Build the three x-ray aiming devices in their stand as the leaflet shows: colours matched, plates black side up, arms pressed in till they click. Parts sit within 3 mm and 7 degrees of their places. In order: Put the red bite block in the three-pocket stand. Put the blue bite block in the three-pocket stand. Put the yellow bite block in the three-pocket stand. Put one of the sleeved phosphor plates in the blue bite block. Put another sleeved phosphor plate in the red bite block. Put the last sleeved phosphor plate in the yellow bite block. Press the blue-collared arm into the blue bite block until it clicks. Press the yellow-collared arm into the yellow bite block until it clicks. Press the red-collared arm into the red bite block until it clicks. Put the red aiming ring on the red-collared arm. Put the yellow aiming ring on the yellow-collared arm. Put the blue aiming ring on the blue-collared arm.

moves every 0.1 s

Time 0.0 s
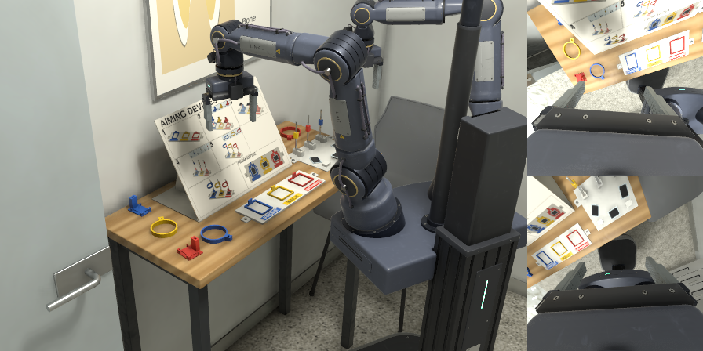C531 R567695692500600500589500545110e643629672 L478691626500600500589500545110e540629578

R501499499 L501499499
B500502505
B501507516
B501514531
B501520545
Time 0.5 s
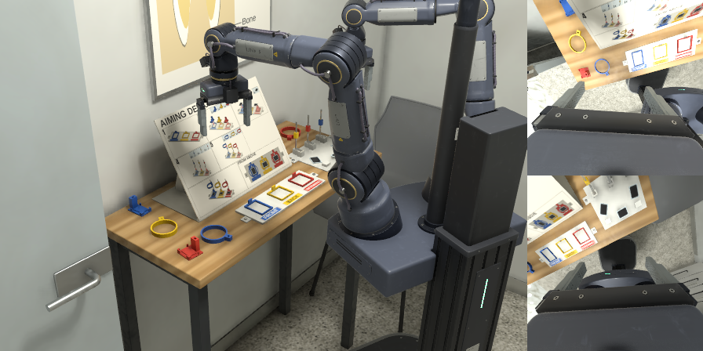C531 R558695687500600500586500551110e637629672 L474691615500600500586500551110e539629574

L500500498 B501525558
B501527565
B501529569
B502530568
B502528564
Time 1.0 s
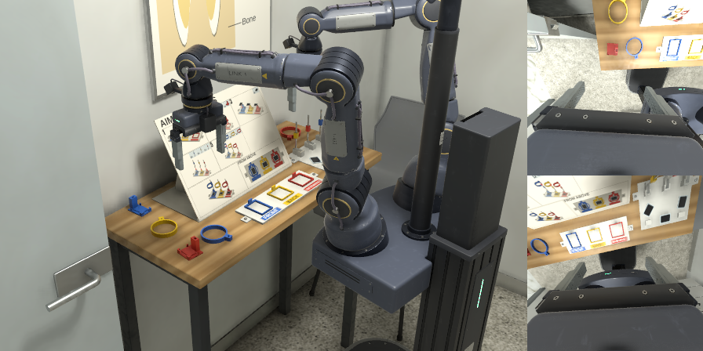C531 R526695665500600500571500570110e607629670 L462691574500600500571500570110e536629551

B501524557
B501518543
B501513529
B500506514
hold
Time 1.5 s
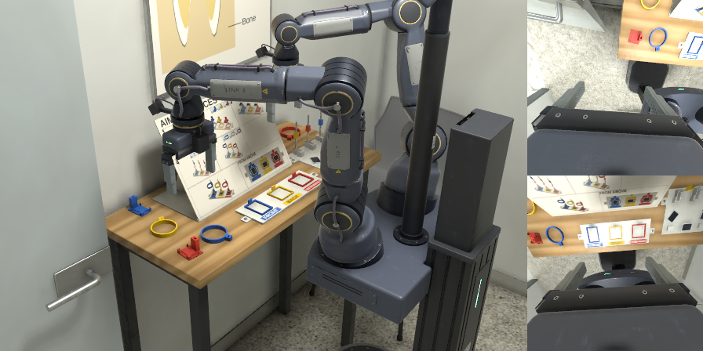C531 R513695651500600500562500578110e590629665 L460691553500600500562500578110e537629537

hold
hold
hold
hold
hold
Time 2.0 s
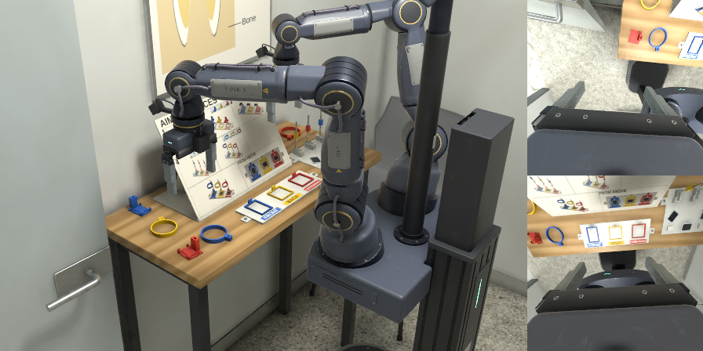C531 R513695651500600500562500578110e590629665 L460691554500600500562500578110e537629537

R510501511 L501509506500508500495
R519503523 L500520512500518500484
R528506536 L499531519500527500500
R534507543 L498538523500533501474
R537507547 L498542525500536501500
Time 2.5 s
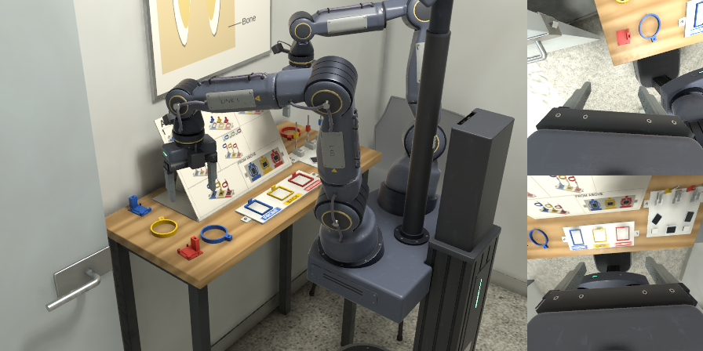C531 R526698668500600500562500578110e601629668 L459707563500600500590500543084e532629538

R539508550500500500497 L498545526500538500486
R538508549 L497543526501537500500
R539508549501501500496 L497544525501537500489
R539508549 L497544525500537501500
R538508548 L497543525500538501491
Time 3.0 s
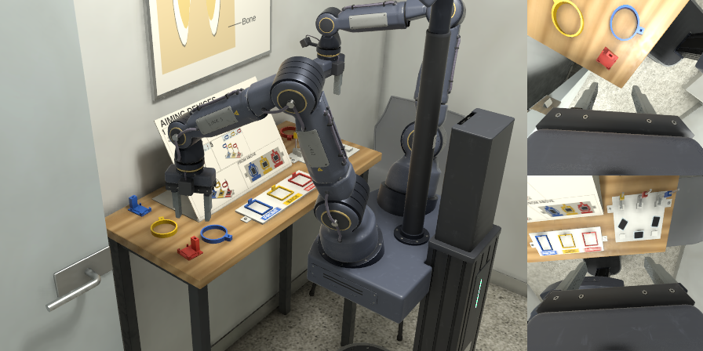C531 R544702693500600500563500578106e617629668 L457729576501600500598499480062e516631544

R537507546 L498542524501537500500
R534507544 L498539522501534500495
R528505536 L498533519501528501500
R519503524 L499521513500518501500
R511501512 L500511506500510501500
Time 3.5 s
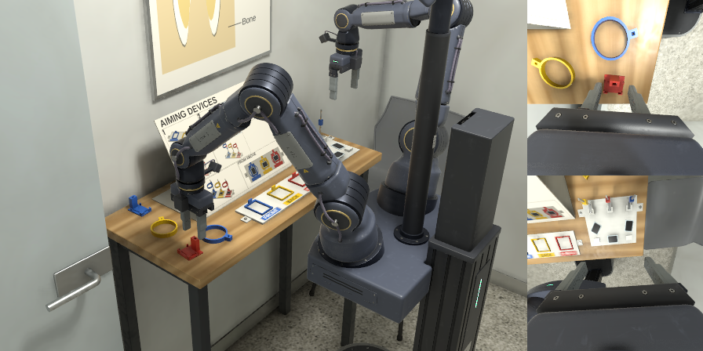C531 R560706715500600500563500578106e620629668 L455749587501600500571499430048e501637551

R504500503
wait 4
L501499499
R501499499
L501499499
hold
L501499499
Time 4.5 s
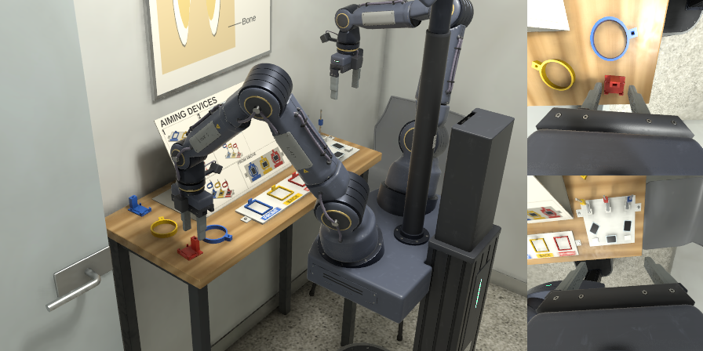C531 R560706715500600500563500578106e620629668 L455749587500600500570500429048e501637551

hold
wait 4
L501508500500499500485
L501517501
L501519500
L501516500
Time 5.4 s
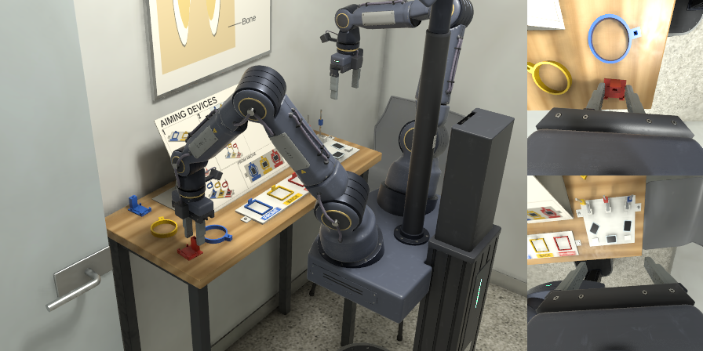C531 R560706715500600500563500578106e620629668 L455755587500600500571500430033e497639553

L502509500
hold
hold
L500499499500500500467
hold
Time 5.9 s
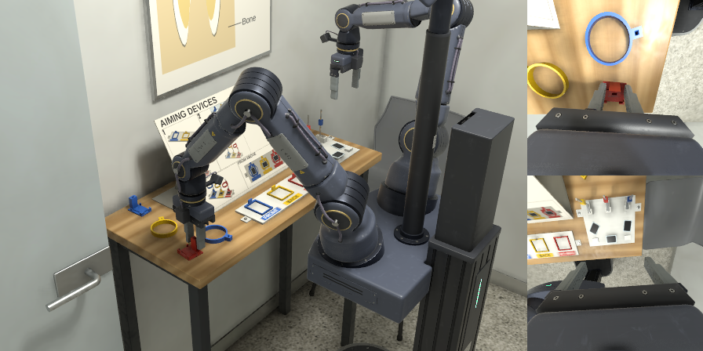C531 R560706715500600500563500578106e620629668 L455757587500600500571500430033e496640554

hold
hold
hold
hold
hold
hold
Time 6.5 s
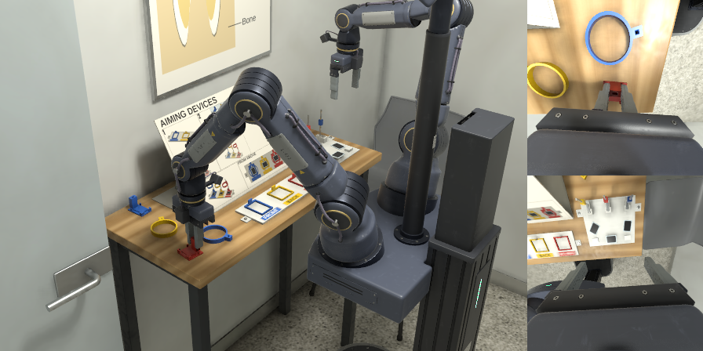C531 R560706715500600500563500578106e620629668 L455757587500600500571500430019e496640554

L502487502500499500500
L506475506500496500500
L518474521500488500500
L530482536500480500500
L536490546500476500500
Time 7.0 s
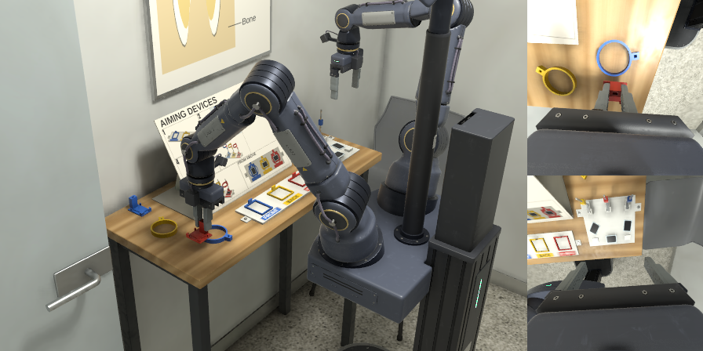C531 R560706715500600500563500578106e620629668 L462748596500600500582500443019e502636555

L539496548500474500500
L540499549501473500500
L541499549501472499500
L540499548501472499500
L539499548500473500500
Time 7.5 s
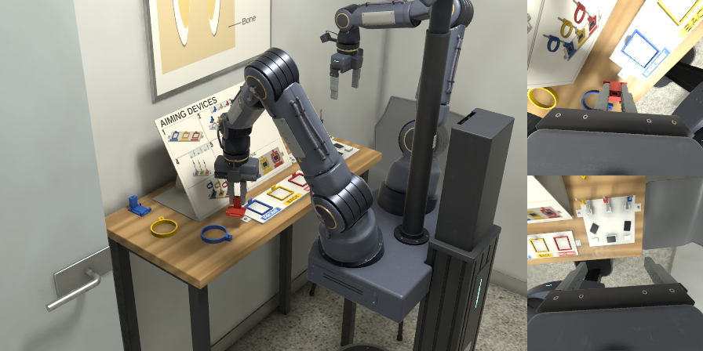C531 R560706715500600500563500578106e620629668 L483747623500600500599500490019e504635570

L539499549500473500500
L540499549501472500500
L540499549501472500500
L540499549501472500500
L538499547501473499500
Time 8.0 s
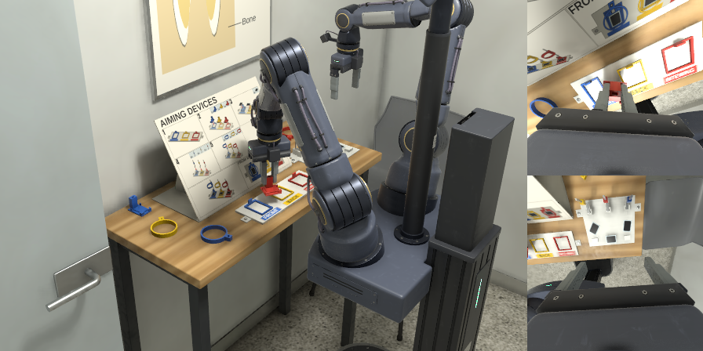C531 R560706715500600500563500578106e620629668 L504747651499600500591501540019e512636592

R500499498 L539499548501473499500
L537501546500474500500
L534504542500476500500
L524511529501483500500
L513516514501491500500
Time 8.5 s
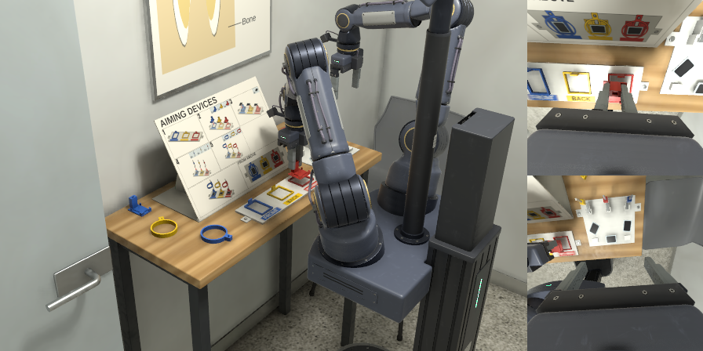C531 R561706716500600500563500578106e620629667 L522749675500600499565501576019e525643612

L504511504
L501503500
hold
hold
hold
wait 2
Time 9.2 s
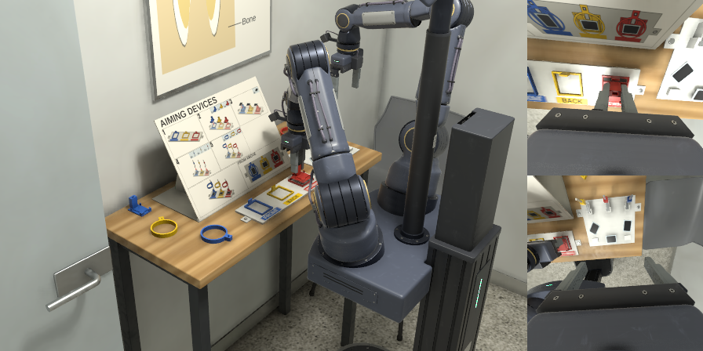C531 R560706715500600500563500578106e620629667 L524752676500600500563500578019e525645615

L499500500500499500500
L498500501
L498502500501499500500
L499504499
L500505499
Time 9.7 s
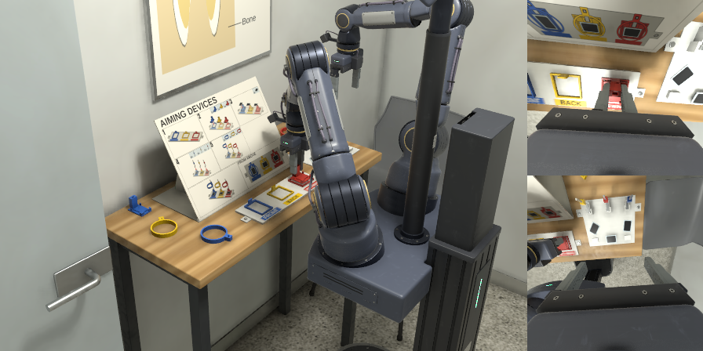C531 R560706715500600500563500578106e620629667 L523754677500600500562500578019e525645615

L500505499
L500504499
hold
hold
L500500499500500500514
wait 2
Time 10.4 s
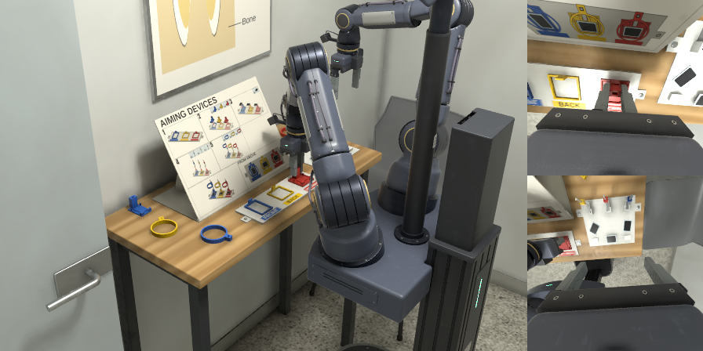C531 R560706715500600500563500578106e620629667 L523755677500600500562500578019e525646616

hold
hold
hold
L500496498
L500484498
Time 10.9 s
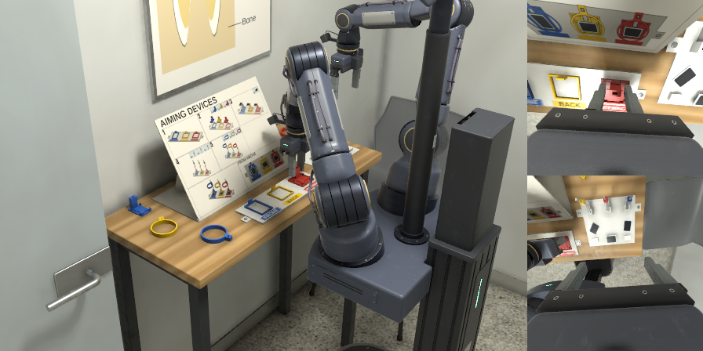C531 R560706715500600500563500578106e620629667 L523754676500600500562500578033e525646616

L497472494
L486465483501500501500
L474467470
L465482460501499501500
L460496454501499502503
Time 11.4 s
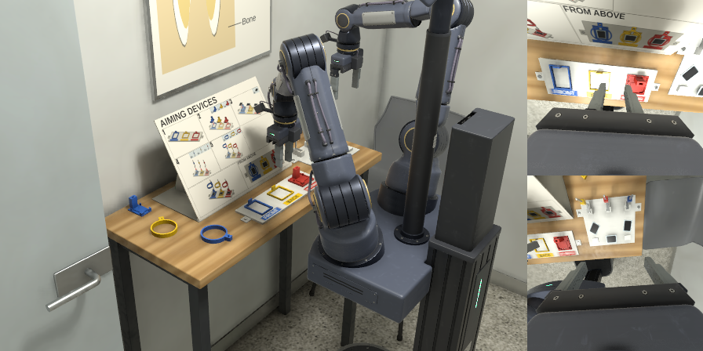C531 R560706715500600500563500578106e620629667 L511741663498600502561500579033e521637600

L458502451
L458502450501500502504
L458502451501500502500
L458503452501499502500
L459503453501499502500
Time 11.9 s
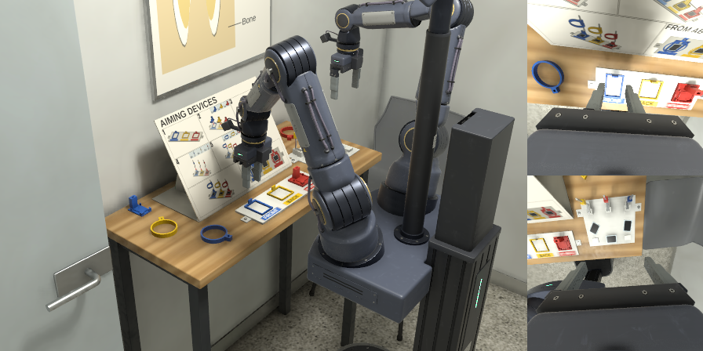C531 R560706715500600500563500578106e620629668 L488742636495600504561500579037e514632581

L458502451501499502503
L458502451501499502500
L457503451501500502500
L458503451501500502500
L458502455501499502500
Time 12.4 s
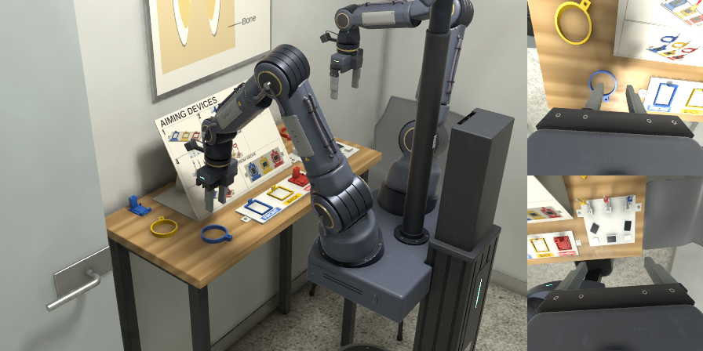C531 R560706715500600500563500578106e620629668 L465744609492599507560499580040e509632565

L454503460501499503500
L448503470501499503504
L445503492501499502500
L444503514501499502505
L447503530501500503500
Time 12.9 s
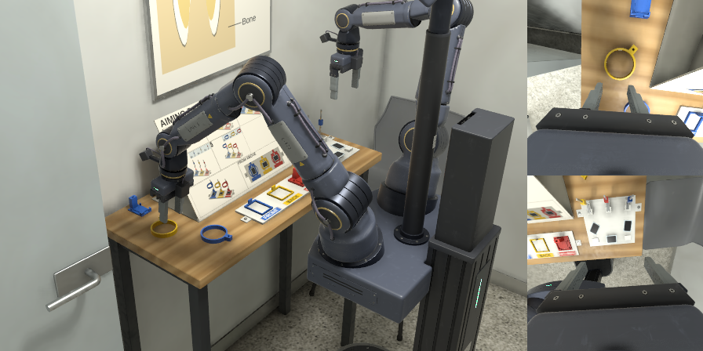C531 R560706715500600500563500578106e620629668 L439746602489599508559500581045e498638566

L450502539502500503500
L452502542502499502500
L455503542502499502500
L459503545502500503503
L466502547
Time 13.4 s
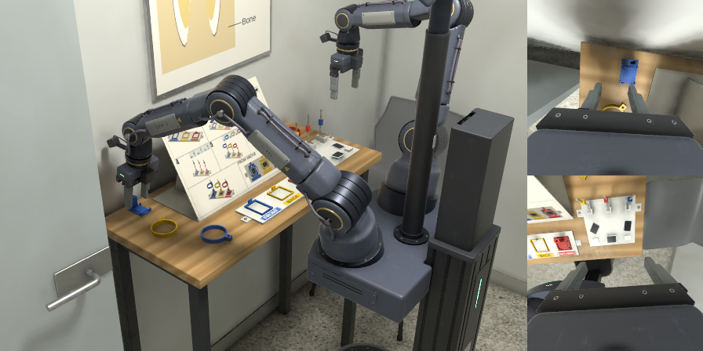C531 R560706715500600500563500578106e620629667 L410748626485598511559500581048e482655582

L480501541501499502500
L493500529501499502500
L500499515
L501499505
hold
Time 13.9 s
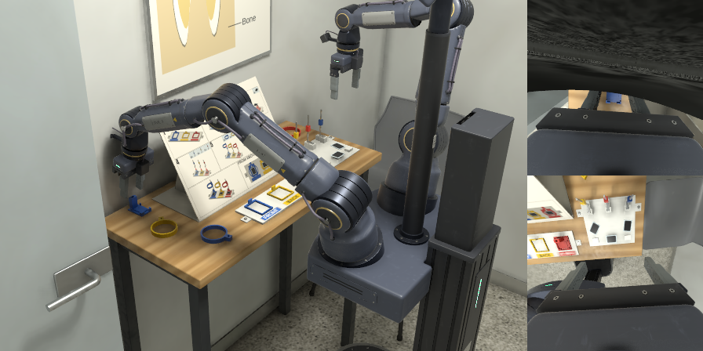C531 R560706715500600500563500578106e621629667 L406748637483598512558500582048e479664591

hold
hold
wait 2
L502508499500501500485
L502518500
L502520500
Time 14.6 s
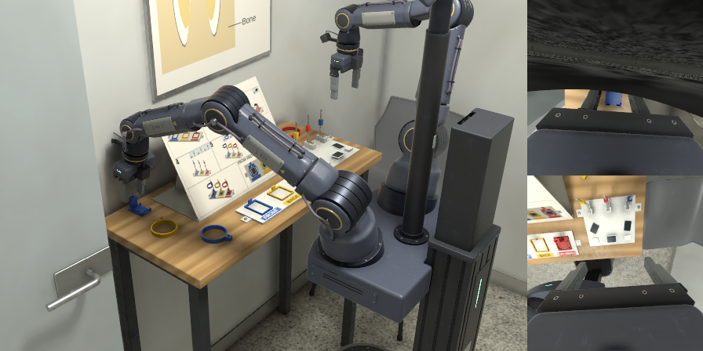C531 R560706715500600500563500578106e621629667 L406754637483598512559500581048e478665591

L502516499
L501508499
L501503499
hold
L500499499500500500467
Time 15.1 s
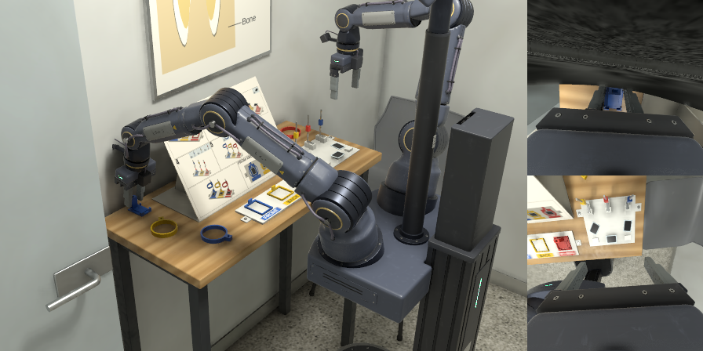C531 R560706715500600500563500578106e621629667 L407757637483598512559500581026e477667592

L500499499
hold
hold
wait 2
L501488494
L503477485
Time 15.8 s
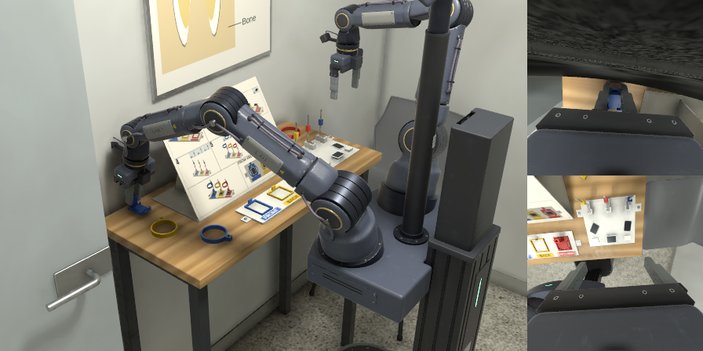C531 R560706715500600500563500578106e621629667 L407754635483598512559500581019e477666591

L513480469
L526490454500501500500
L537495451
L546496454500501500500
L551497458
